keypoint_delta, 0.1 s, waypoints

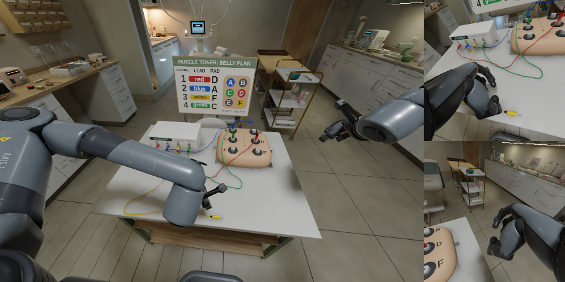R 416 336 402, -23 89 40, 83 -4 56, 9, tips 17 28 108, 26 64 108, 6 43 75, -13 40 66. L -21 494 240, 37 93 2, 42 -14 -89, 9, tips 18 -28 107, 26 -64 109, 6 -44 75, -13 -41 67. Base. Head 6 42. Camera 594, 0 67 74, 100 0 0

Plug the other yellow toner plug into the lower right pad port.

R499500500504500502497501497t500500500i500499500m500500500r500500499 L522562481479507491492504486t500499500i500501500m500500500r500500500 B500500500 E496500
